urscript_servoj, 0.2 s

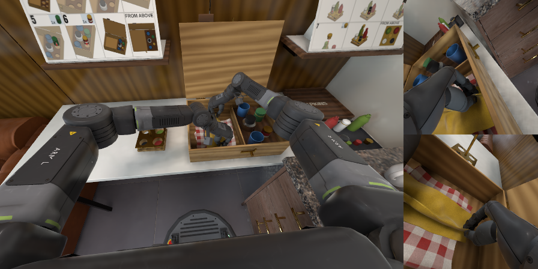R joints 76 18 -79 34 112 -68 -76, 618 -134 46, -1 0 -100, 13 99 0, 0, tips 15 37 125, 24 48 125, 7 52 126, -10 43 56, -22 42 51. L joints 81 8 -100 81 92 -41 -19, 425 -136 47, 0 0 -100, -4 100 0, 0, tips 14 -37 124, 24 -49 125, 6 -49 124, -10 -43 56, -22 -42 51. Torso joints 302. Base. Camera 86 -8 585, 60 -6 -80, -9 -100 0
servoj([1.3209, 0.3067, -1.3720, 0.5991, 1.9586, -1.1953, -1.3248]) # right
rq_move(255) # right
set_thumb([0.015, 0.037, 0.125]) # right
set_index([0.024, 0.048, 0.125]) # right
set_middle([0.007, 0.052, 0.126]) # right
set_ring([-0.010, 0.043, 0.056]) # right
set_little([-0.022, 0.042, 0.051]) # right
servoj([1.4140, 0.1380, -1.7523, 1.4177, 1.6077, -0.7158, -0.3239]) # left
rq_move(255) # left
set_thumb([0.014, -0.037, 0.124]) # left
set_index([0.024, -0.049, 0.125]) # left
set_middle([0.006, -0.049, 0.124]) # left
set_ring([-0.010, -0.043, 0.056]) # left
set_little([-0.022, -0.042, 0.051]) # left
set_torso([0.302])
set_base([0.000, 0.000, 0.0000])

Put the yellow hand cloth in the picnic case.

servoj([1.3164, 0.3166, -1.3661, 0.5937, 1.9593, -1.2014, -1.3395]) # right
rq_move(254) # right
set_thumb([0.021, 0.077, 0.103]) # right
set_index([0.017, 0.031, 0.116]) # right
set_middle([0.004, 0.033, 0.114]) # right
set_ring([-0.011, 0.042, 0.056]) # right
set_little([-0.021, 0.041, 0.052]) # right
servoj([1.4094, 0.1152, -1.7502, 1.3960, 1.6055, -0.7169, -0.3221]) # left
set_thumb([0.020, -0.075, 0.104]) # left
set_index([0.018, -0.031, 0.115]) # left
set_middle([0.005, -0.032, 0.114]) # left
set_ring([-0.010, -0.042, 0.056]) # left
